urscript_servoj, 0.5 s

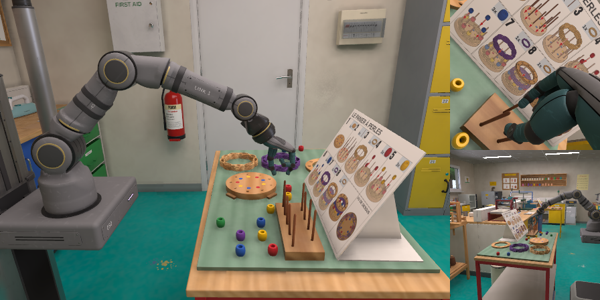R joints -9 36 -2 79 -3 28 6, 637 83 150, 0 0 -100, 100 6 0, 16, tips 13 19 105, 13 57 105, 5 37 63. Torso joints 531. Base. Camera 539 -706 495, -7 94 -33, 100 6 -3
servoj([-0.1525, 0.6329, -0.0305, 1.3863, -0.0475, 0.4823, 0.1082])
rq_move(205)
set_thumb([0.013, 0.019, 0.105])
set_index([0.013, 0.057, 0.105])
set_middle([0.005, 0.037, 0.063])
set_torso([0.531])
set_base([0.000, 0.000, 0.0000])

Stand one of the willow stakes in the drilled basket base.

servoj([-0.2046, 0.7343, -0.0903, 1.3579, -0.0712, 0.4061, 0.2023])
rq_move(242)
set_thumb([0.013, 0.024, 0.105])
set_index([0.013, 0.054, 0.105])
set_middle([0.005, 0.036, 0.063])
set_base([0.000, 0.000, 0.0001])
